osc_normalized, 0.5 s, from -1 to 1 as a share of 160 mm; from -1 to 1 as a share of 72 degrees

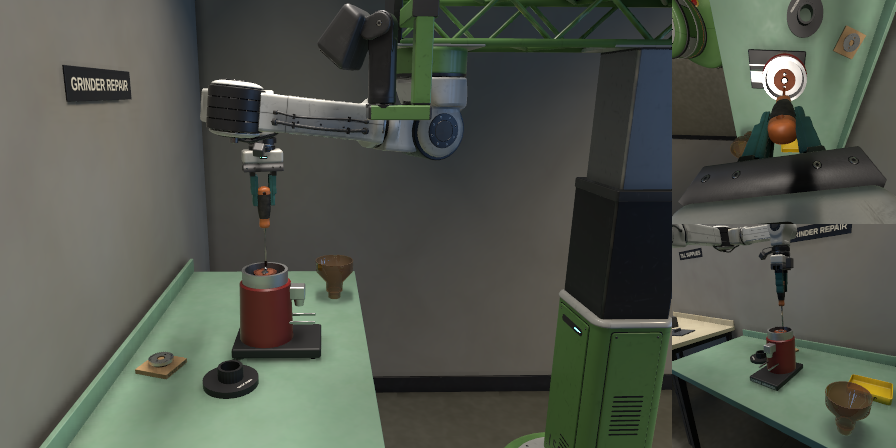R 678 -227 383, 0 0 -100, 98 21 0, 31. Base. Camera 541 1062 640, -3 -97 -24, -100 3 0

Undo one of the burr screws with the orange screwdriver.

[0.003, 0.000, 0.002, 0.000, 0.002, -0.797, 0.54, 0.000, 0.000, 0.000]
